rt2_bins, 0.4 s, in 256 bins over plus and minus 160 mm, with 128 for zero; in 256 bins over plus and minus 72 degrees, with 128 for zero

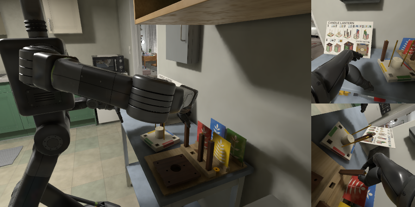R 535 -172 154, 43 -3 -90, 6 100 0, 5, tips 15 32 124, 16 58 125, 7 45 63, -10 41 57, -22 41 51. L 339 154 111, 46 -52 -71, -88 -39 -29, 96, tips 15 12 123, 21 -106 124, 4 -106 125, -13 -107 122, -28 -104 102. Base. Camera 94 -794 540, 38 86 -35, 91 -42 -2

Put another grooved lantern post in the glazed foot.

0 127 128 148 128 128 128 255 128 128 128 128 128 128 128 128 128 128 128 128 128 128 128 128 128 128 128 128 128 0 128 128 128 128 128 128 128 128 128 128 128 128 128 128 128 128 128 128
